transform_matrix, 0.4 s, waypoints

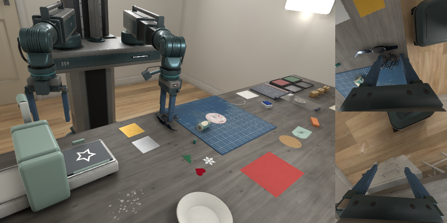R 430 -330 773, 0 0 -100, 44 90 0, 80. L 581 10 773, 1 0 -100, -99 16 -1, 50. Camera 1104 -416 1154, -68 56 -48, 60 80 9
right matrix: -0.900 0.436 0.004 0.430 0.436 0.900 0.002 -0.330 -0.002 0.004 -1.000 0.773; gripper: 0.080
left matrix: -0.158 -0.987 0.005 0.581 -0.987 0.158 -0.002 0.010 0.001 -0.005 -1.000 0.773; gripper: 0.050

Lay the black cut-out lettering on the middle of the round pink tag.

right matrix: -0.900 0.436 0.004 0.430 0.436 0.900 0.002 -0.330 -0.002 0.003 -1.000 0.773
left matrix: -0.158 -0.987 0.005 0.581 -0.987 0.158 -0.002 0.010 0.001 -0.005 -1.000 0.774; gripper: 0.046
